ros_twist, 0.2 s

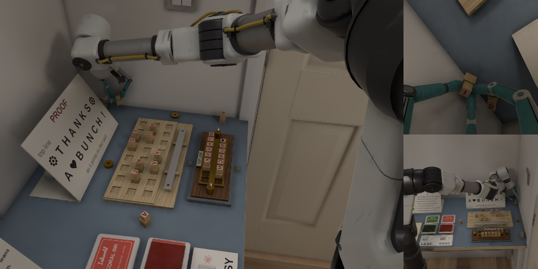R 469 -799 50, -2 -39 -92, 96 25 -13, 11, tips 0 -21 200, 6 5 200, -6 5 200. Base. Camera 233 159 691, -5 -77 -64, -100 3 5

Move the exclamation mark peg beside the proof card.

twist: {linear: {x: -0.008, y: 0.076, z: 0.158}, angular: {x: 0.00, y: -0.06, z: -0.09}}
gripper: {position: 0.000}
thumb: {thumb_x: 0.000, thumb_y: 0.020, thumb_z: -0.007}
index: {index_x: -0.004, index_y: -0.014, index_z: -0.006}
middle: {middle_x: -0.007, middle_y: -0.014, middle_z: -0.001}
cmd_vel: {linear: {x: 0.000, y: 0.000}, angular: {z: 0.00}}
